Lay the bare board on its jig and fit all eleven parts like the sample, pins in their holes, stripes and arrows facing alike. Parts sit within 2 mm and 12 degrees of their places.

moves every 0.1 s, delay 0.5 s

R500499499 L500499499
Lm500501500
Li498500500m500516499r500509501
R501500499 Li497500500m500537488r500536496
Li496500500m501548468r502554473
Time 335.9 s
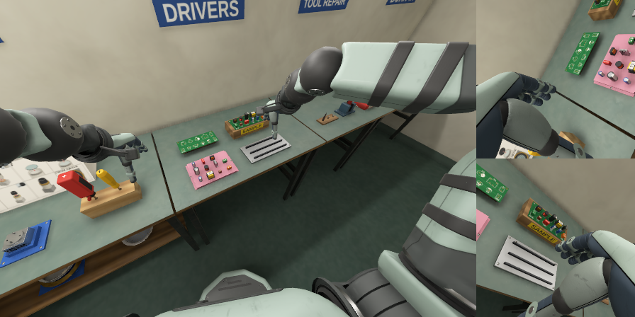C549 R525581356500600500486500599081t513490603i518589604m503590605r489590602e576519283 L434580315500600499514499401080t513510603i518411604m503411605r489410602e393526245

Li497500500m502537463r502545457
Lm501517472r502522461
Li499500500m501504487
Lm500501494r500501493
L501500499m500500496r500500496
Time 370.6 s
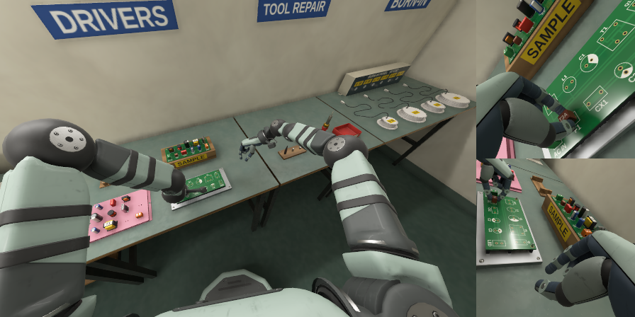C549 R505636369475590465407488535004t513527604i513551606m506537562r491534555e563572315 L442653334500600500541500409001t514471604i514451605m506462553r491464547e428544292

Lt500501500i500499500
L500498499t500505500i500495500m500500501
L499495499t500506500i500494500m500501504r500501504
L495483498500497500500i499495500m500502506
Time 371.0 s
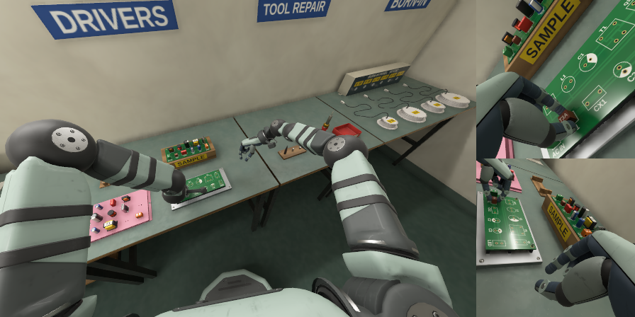C549 R505636369475590465407488535004t513527604i513551606m506537562r491534555e563572315 L443654334500600500541500409004t513473604i514450605m506462553r491464547e429545293

L487473497500492500500i499497500m500501506r500501504e490483488
L468476494500481500500t499501500m499500505r500501504
L449487492500471500500m499499504r500501504
L438495491500465500500m500500502r500501504
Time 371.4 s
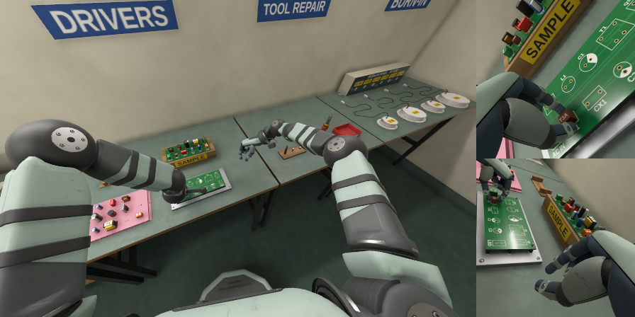C549 R505636369475590465407488535004t513527604i513551606m506537562r491534555e563572315 L443654334500600500541500409008t513475604i514447605m506462553r491464547e429545293

L436498492500463500500m500500502
L437499492500463500500
L437500491500463500500
L437500490500463500500
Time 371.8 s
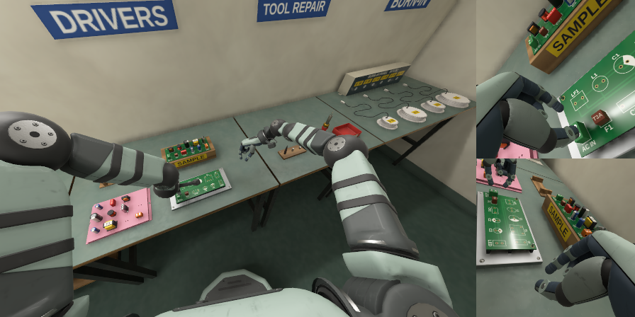C549 R505636369475590465407488535004t513527604i513551606m506537562r491534555e563572315 L433645333500600500558500418013t513479604i513443605m505464560r491465552e425539289

L437500490500463500500
L438499491500463501500
L440501491500465501500
L450509493500471500500
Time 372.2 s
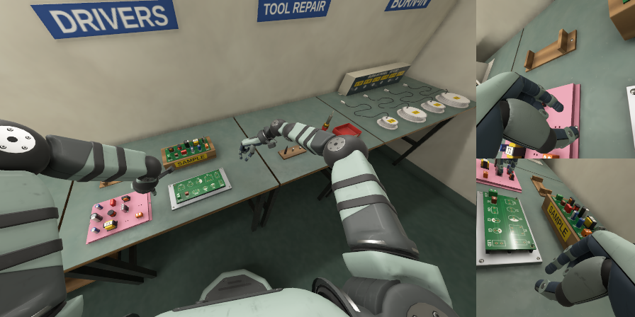C549 R505636369475590465407488535004t513527604i513551606m506537562r491534555e564572315 L407644330500600500591500459013t512479604i513443605m505464562r491466555e418540286

L463517494500478500500
L480517497500488501500
L494512498
L501506499
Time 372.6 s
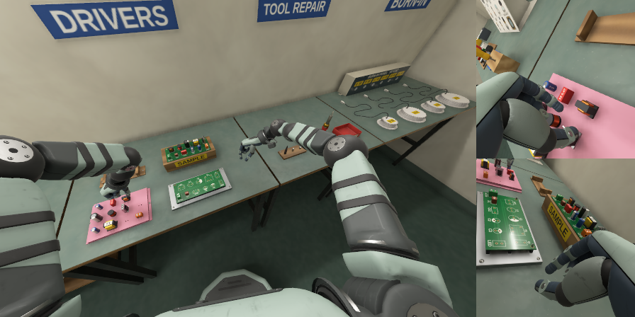C549 R505636369475590465407488535004t513527604i513551606m506537562r491534555e564572315 L381645327500600500599500512013t512479604i513443605m505464562r491466555e410546286

hold
hold
hold
hold
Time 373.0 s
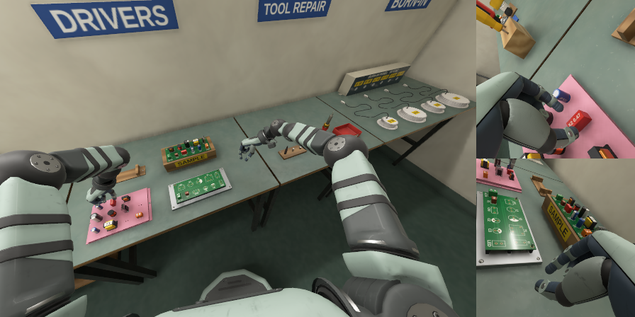C549 R505636369475590465407488535004t513527604i513551606m506537562r491534555e564572314 L367651325500600500592500539013t512479604i513443605m505464562r491466555e408557289

hold
hold
L502499499
hold
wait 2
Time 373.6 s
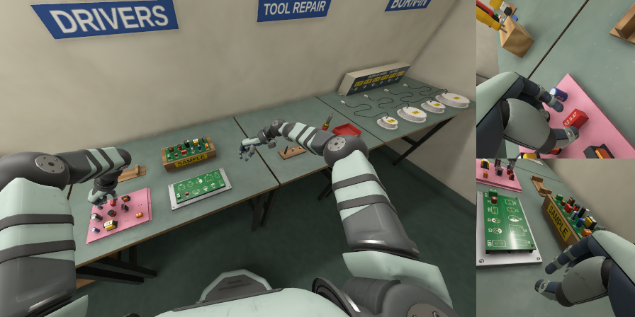C549 R505636369475590465407488535004t513527604i513551606m506537562r491534555e564572315 L367652325500600500592500538013t512479604i513443605m505464562r491466555e408559289

L499504498500499500500t500497500i499503500
L498508498500498500500t500495500i500504500
L499509498i500504500
L500507499t500496500i500505500
L501504499t500496500i500505500
Lt500496500i500505500
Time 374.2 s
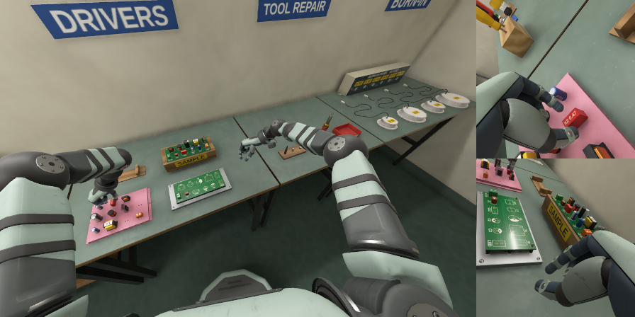C549 R505636369475590465407488535004t513527604i513551606m506537562r491534555e564572315 L368652325500600500592500538013t512479604i513443605m505464562r491466555e408559289

Lt500496500i501505500
Lt500499500i500502500
Lt501495498i501505498m500500499
Lt501491497i502509496m500500497r500500497
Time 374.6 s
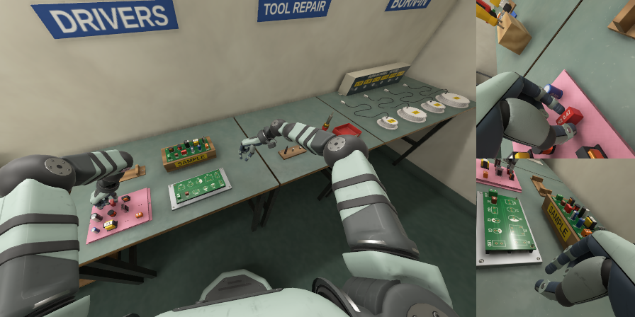C549 R505636369475590465407488535004t513527604i513551606m506537562r491534555e564572315 L367656325500600500592500540007t513474604i513447605m505464562r491466555e409562290

L500497498t501489496i502511496
L500495498m500500497
L500492499t501489497m500500497r500500498
L502489499r500500498
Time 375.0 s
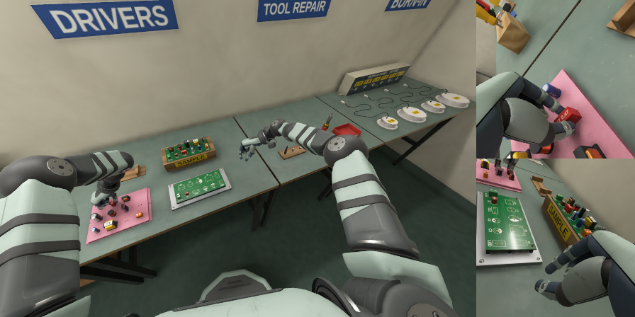C549 R505636369475590465407488535004t513527604i513551606m506537562r491534555e564572315 L367656325500600500592500540003t513472605i513450606m505464562r491466555e409562290

L510482500500504500500m500500497r500500498
L520477502500510500500
L538481505501520500500m500500497r500499498
L553489507500528500500e509477496
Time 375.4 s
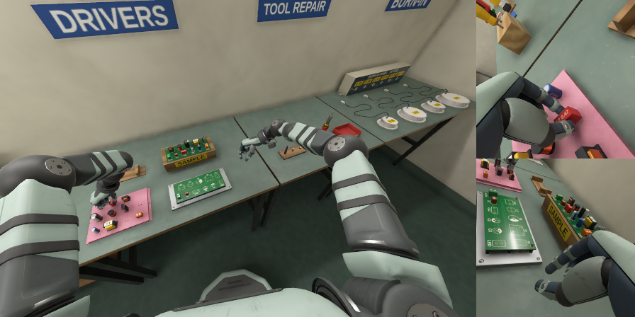C549 R505636369475590465407488535004t513527604i513551606m506537562r491534555e564572315 L367655325500600500592500540001t513471604i514451605m505463560r491466552e408562290

L562494508500533500500
L562496509500533500500m500499498r500499498
L562496509500533500500
L562496509500533500500
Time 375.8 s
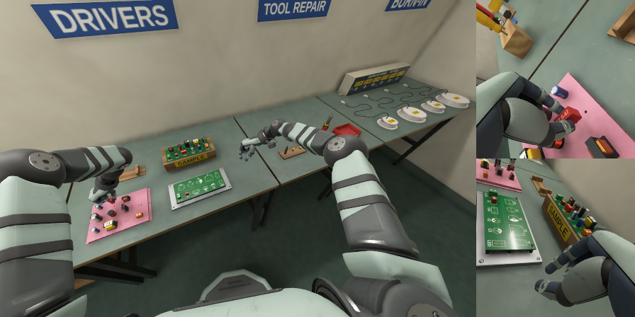C549 R505636369475590465407488535004t513527604i513551606m506537562r491534555e564572314 L371649325500600500594500534001t513471604i514451605m505463556r491466550e409555288

L562496508500533500500
L561496508500532500500
L561496508500532499500
L561496509500533499500
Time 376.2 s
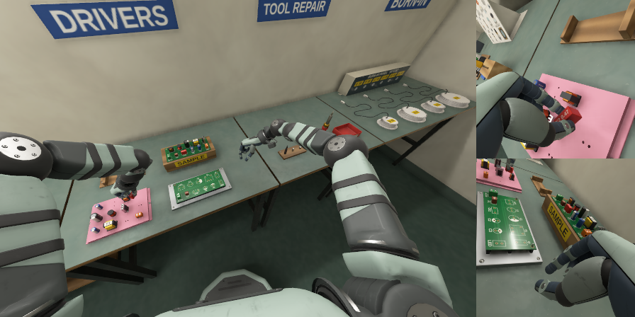C549 R505636369475590465407488535004t513527604i513551606m506537562r491534555e564572315 L394646329500600500600500490001t513471604i514451605m505463554r491465548e414545287

L561498509500533500500e517499504
L557501508500531500500
L541511505500522500500
L523519503500512499500
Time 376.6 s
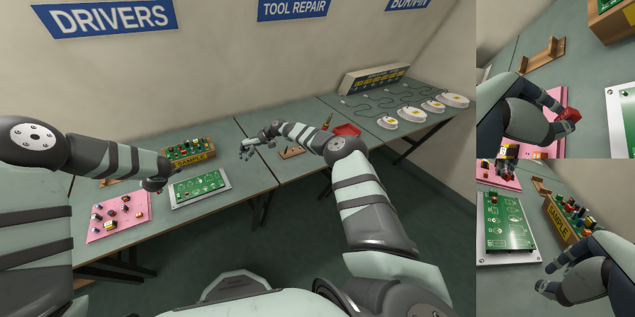C549 R505636369475590465407488535004t513527604i513551606m506537562r491534555e564572315 L420644333499600500584501445001t513471604i514451605m505462553r491464547e424540289

L509516500500505499500
L502507499
hold
hold
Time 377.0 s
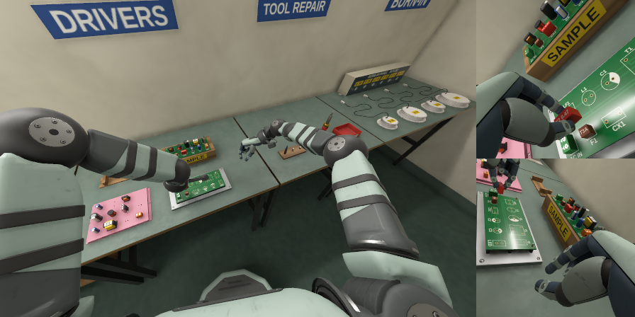C549 R505636369475590465407488535004t513527604i513551606m506537562r491534555e563572315 L445644337499600500549500413001t513471604i514451605m505462553r491464547e432539290

hold
hold
hold
hold
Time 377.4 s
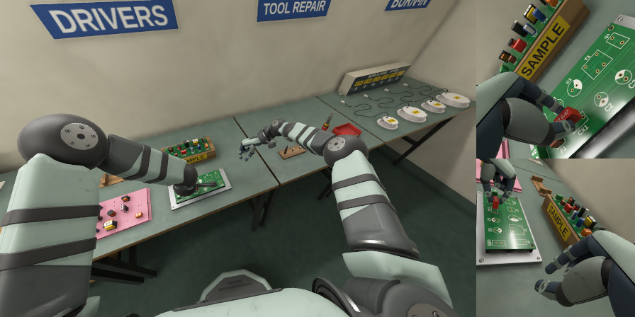C549 R505636369475590465407488535004t513527604i513551606m506537562r491534555e563572314 L452650337500600500539500408001t513471604i514451605m505462553r491464547e435543293

L499500499
L498500499
hold
hold
hold
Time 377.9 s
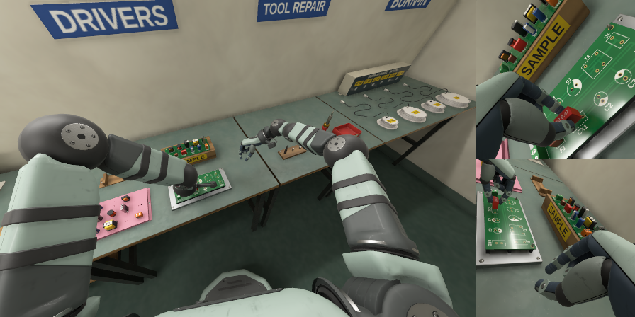C549 R505636369475590465407488535004t513527604i513551606m506537562r491534555e563572315 L452650338500600500539500408001t513471604i514451605m505462553r491464547e435543293

L500500499500499500500
L500502499500497500500
L500503499500497500500
L500502499
L500502500
L500503499
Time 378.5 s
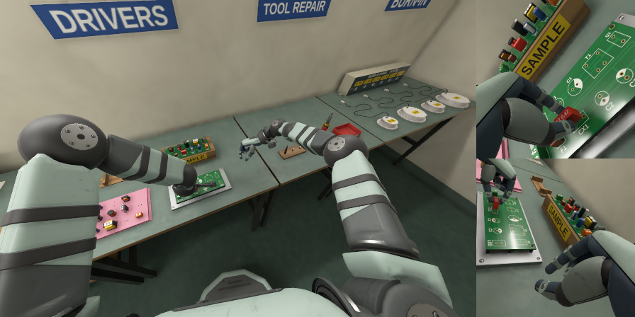C549 R505636369475590465407488535004t513527604i513551606m506537562r491534555e563572315 L451650338500600500539500408001t513471604i514451605m505462553r491464547e434543293

hold
L499501499
Lt502490496
hold
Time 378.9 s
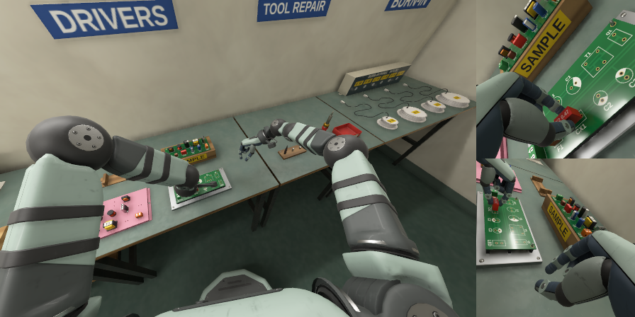C549 R505636369475590465407488535004t513527604i513551606m506537562r491534555e563572315 L451651338500600499542499409001t513471604i514451605m505462553r491464547e435544294

hold
L500501499t501495499i501505498
L500502499t499500500i500500501
Lt500501500i500499500
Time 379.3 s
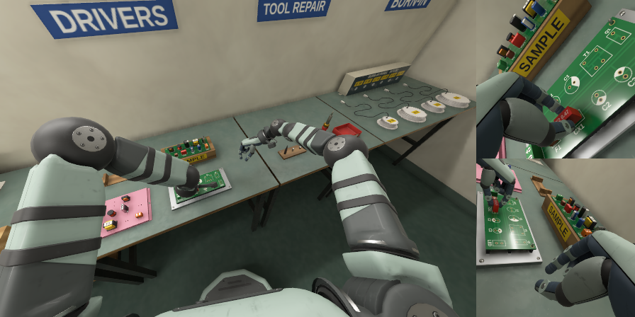C549 R505636369475590465407488535004t513527604i513551606m506537562r491534555e563572315 L451652338500600499542500409001t513471604i514451605m505462553r491464547e436545294

hold
Lt500501500i500499499
Lt500501500
L499498499t500505500i500495500m500500501
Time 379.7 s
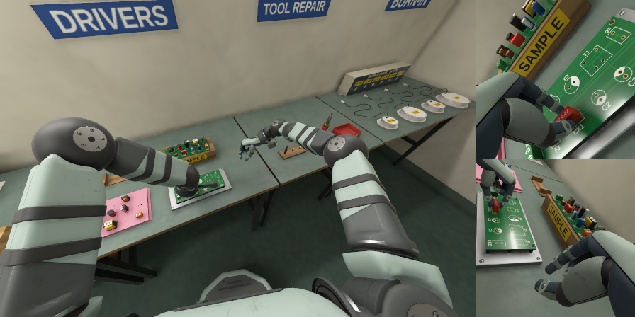C549 R505636369475590465407488535004t513527604i513551606m506537562r491534555e563572315 L451652338500600499542500409002t513471604i514451605m505462553r491464547e436545294

L498495498t500508500i499492500m500500502r500501504
L490485497m500501506r500502505
L479478495i499495500m500500505r500502506
L459481491m500500505r500501504
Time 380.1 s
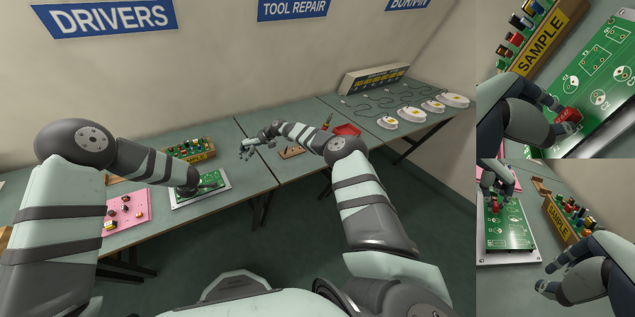C549 R505636369475590465407488535004t513527604i513551606m506537562r491534555e563572315 L451653338500600499542500409004t513473604i514449605m505462553r491464547e436545294

L442491488500501500500m500499503r500500503
L434497487m500500502r500500502
L434498487501501500500m500500502
L434498487e446503465
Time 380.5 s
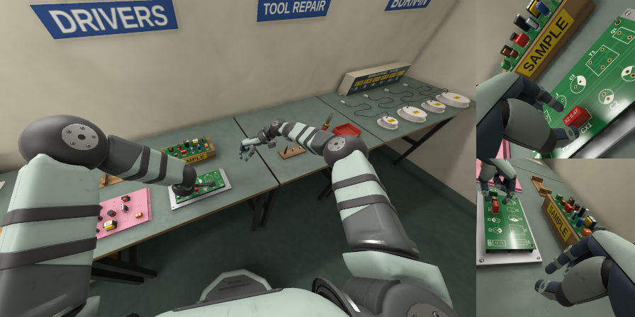C549 R505636369475590465407488535004t513527604i513551606m506537562r491534555e563572314 L449649337500600500542500409015t513480604i513442605m505463557r491466551e434543293

L435498486500501501500e450506462
L434498486m500500501
L435497487
L435498487500501500500m500501501
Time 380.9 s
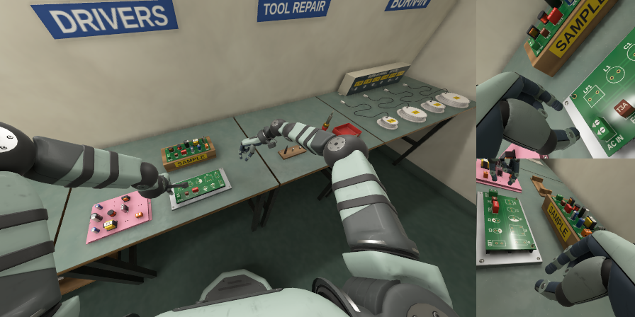C549 R505636369475590465407488535004t513527604i513551606m506537562r491534555e564572315 L426645333500600499541499409017t513481604i513440605m505463560r491466555e416538284

L435498486
L435498486500501501500
L437498487500501501500
L445504489
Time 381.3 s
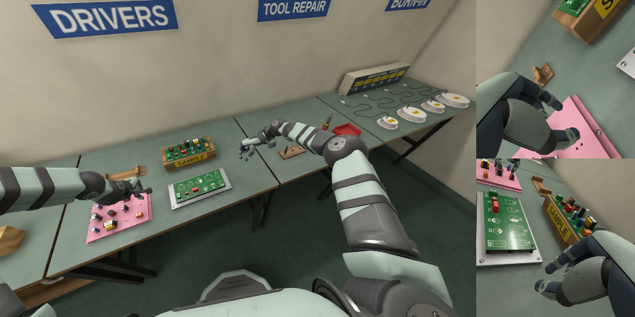C549 R505636369475590465407488535004t513527604i513551606m506537562r491534555e564572315 L398645328500600500540500409017t513481604i513440605m505463562r491466555e395539268

L456511490e488520492
L475514494
L491511497
L500505499
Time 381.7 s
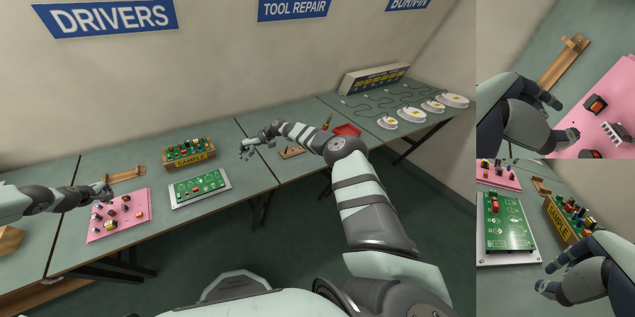C549 R505636370475590465407488535004t513527604i513551606m506537562r491534555e564572315 L371644323500600500539500408016t513481604i513440605m505464562r491466555e384543254

L502501499
hold
hold
hold
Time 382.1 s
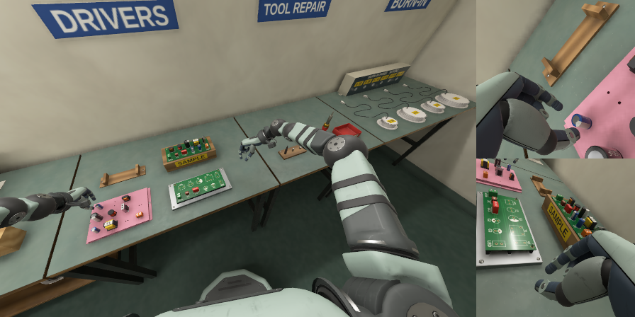C549 R505636370475590465407488535004t513527604i513551606m506537562r491534555e564572315 L356649320501600500539499408016t513481604i513440605m505464562r491466555e380550249

hold
L502498500
L503498500
hold
hold
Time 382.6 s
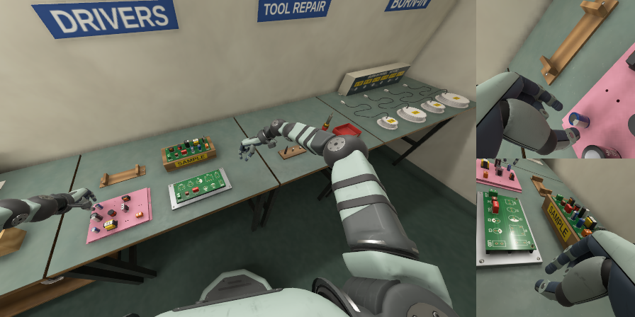C549 R505636370475590465407488535004t513527604i513551606m506537562r491534555e564572315 L355650320500600500539500408016t513481604i513440605m505464562r491466555e379551250

hold
L501504499t500497500i500504500
L501510499500499500500t500496500i500505500
L501512499t500496500i500505500
L501509499t500496500i500505500
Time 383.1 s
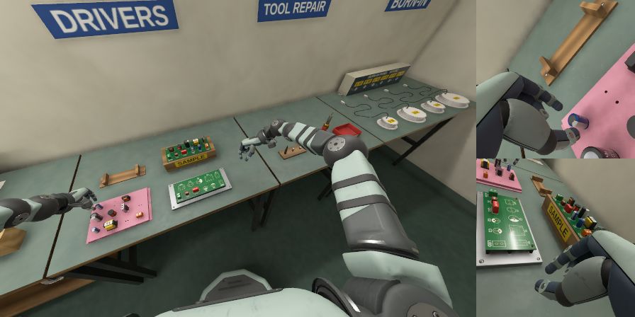C549 R505636370475590465407488535004t513527604i513551606m506537562r491534555e564572315 L356650320500600500539500408016t513481604i513440605m505464562r491466555e379551250

L501504499t500497500i501505500
L501500499t500497500i501506500
Lt500497500i501506500
Lt500499500i500503500
Lt500497499i500504498
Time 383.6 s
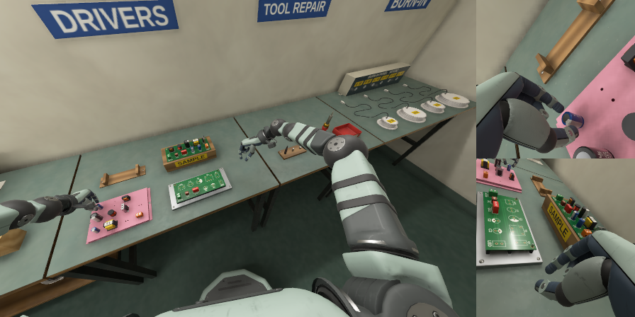C549 R505636370475590465407488535004t513527604i513551606m506537562r491534555e564572315 L356654321500600499540499408011t513478604i513444605m505464562r491466555e379553252

Lt500493498i501508497m500500498r500500498
L501497499t501490497i502510496m500500497
L502495499t501490497r500500497
L502492499t501490497m500500497
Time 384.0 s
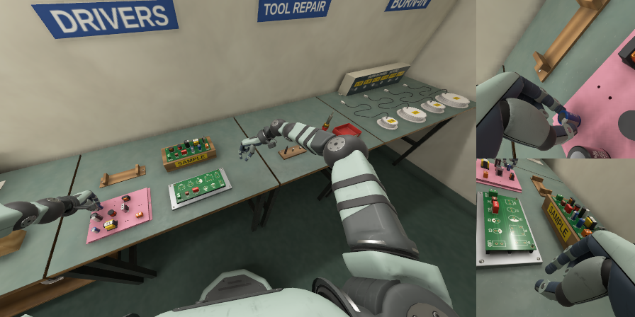C549 R505636370475590465407488535004t513527604i513551606m506537562r491534555e564572315 L356655320500600500540499408006t513475604i513449606m505464562r491466555e379554252

L503489499i501510497m500500497r500500498
L513483501r500500498
L526480504t501490497m500500497r500500498
L544483509i502511496r500500498
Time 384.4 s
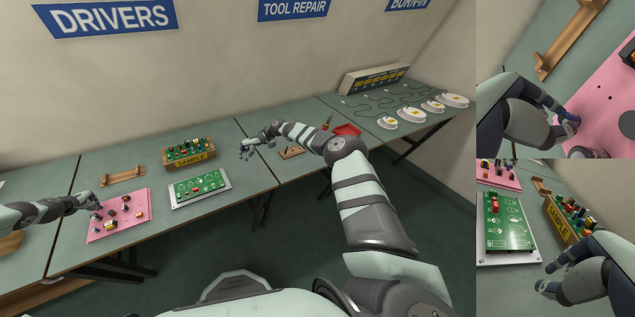C549 R505636370475590465407488535004t513527604i513551606m506537562r491534555e564572315 L356655320500600499540499408005t513475604i513451605m505464561r491466554e379554252

L559490512m500500497r500499498
L566494513e516488524
L567496513e520490529
L566496513m500499499r500499498
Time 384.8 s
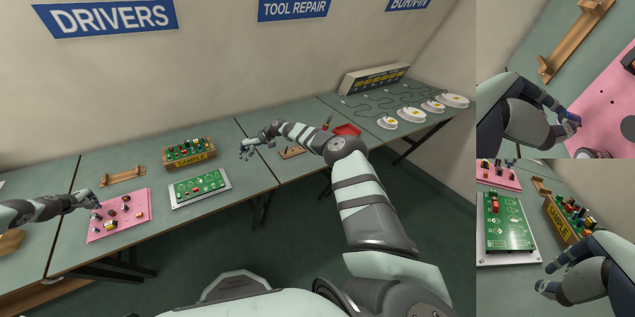C549 R505636370475590465407488535004t513527604i513551606m506537562r491534555e564572315 L358651321500600500540499408004t513474604i514451605m506464557r491466551e380550251

L567496512
L567495512
L566495513500501499500
L566495513
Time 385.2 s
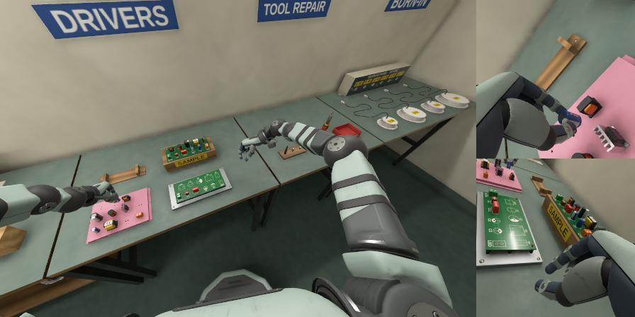C549 R505636370475590465407488535004t513527604i513551606m506537562r491534555e564572315 L379646325500600500540500408004t513474604i514451605m506464554r491466549e385544257

L566495512
L566495512
L566496513
L566497513e552507522
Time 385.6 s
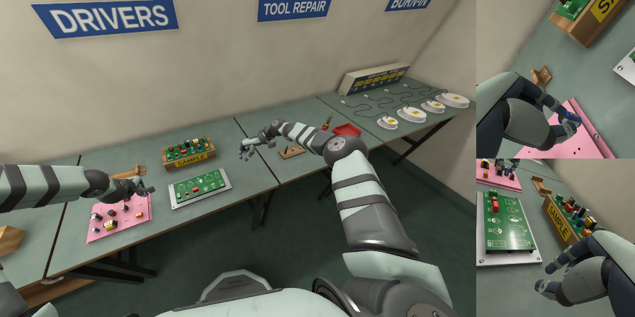C549 R505636369475590465407488535004t513527604i513551606m506537562r491534555e564572315 L407645331499600500540500408004t513474604i514451605m506463553r491465547e398539272

L562499512
L545510508
L526520504
L510516501
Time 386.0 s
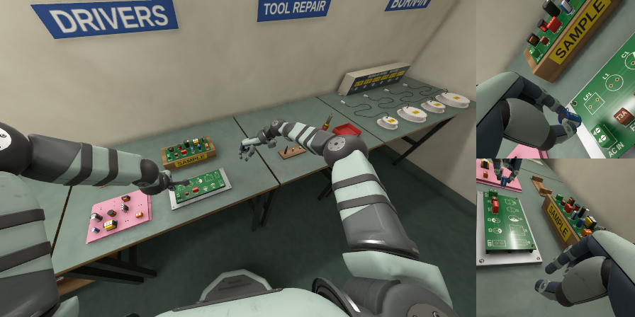C549 R505636369475590465407488535004t513527604i513551606m506537562r491534555e564572315 L434643336500600500539500408005t513474604i514451605m506463553r491465547e419537285

L502507500
hold
hold
hold
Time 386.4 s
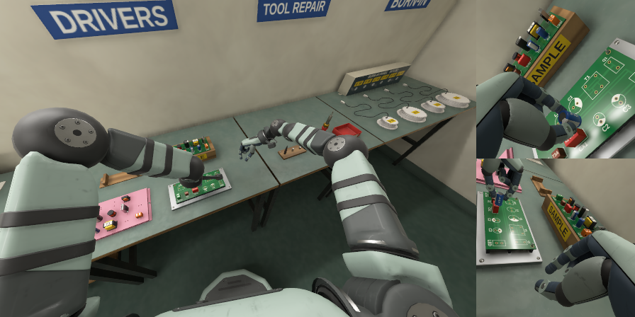C549 R505636369475590465407488535004t513527604i513551606m506537562r491534555e563572315 L458644341500600499539500408005t513474604i514451605m506463553r491465547e439540292

hold
hold
hold
L498499499
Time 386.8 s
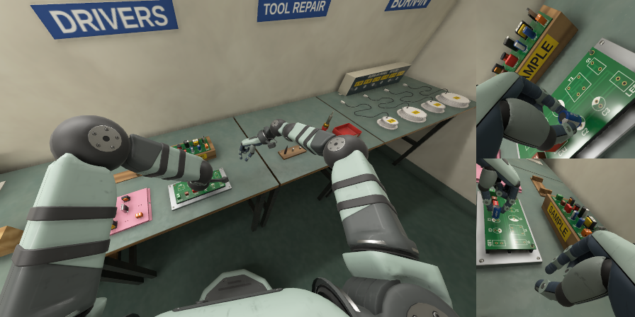C549 R505636369475590465407488535004t513527604i513551606m506537562r491534555e563572315 L462649342500600500539500408005t513474604i514451605m506463553r491465547e443544294

L498500498t502489497i501510496m500500499r500499500
L498500498
hold
hold
hold
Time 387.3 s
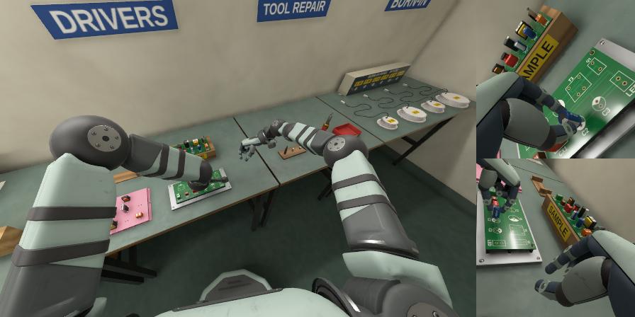C549 R505636369475590465407488535004t513527604i513551606m506537562r491534555e563572315 L461649342500600500539500408005t513474604i514451605m506463553r491465547e442544294

L499500499
L498502500500499500500
L498503500
L499503500
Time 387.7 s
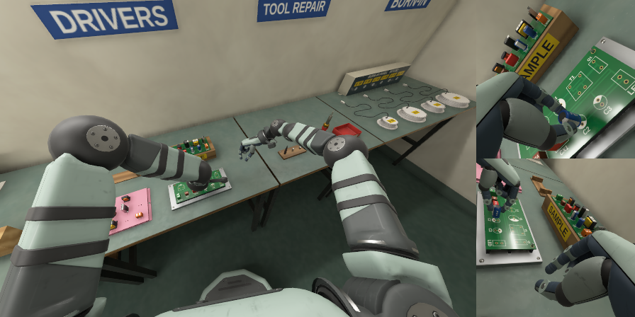C549 R505636369475590465407488535004t513527604i513551606m506537562r491534555e563572315 L461649342500600500539500408004t514474604i514451605m506463553r491464547e442544294

L499502499
L499503499
hold
L500501499
hold
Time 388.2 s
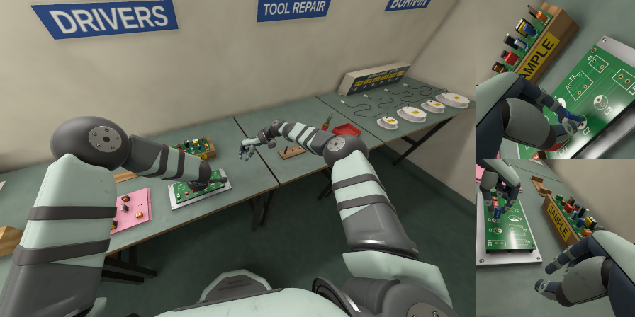C549 R505636369475590465407488535004t513527604i513551606m506537562r491534555e563572315 L460650342500600500540500408004t514474604i514451605m506463553r491464547e442545295

hold
hold
L499501499t500495499i500505499
L499502499t500499500i500501500
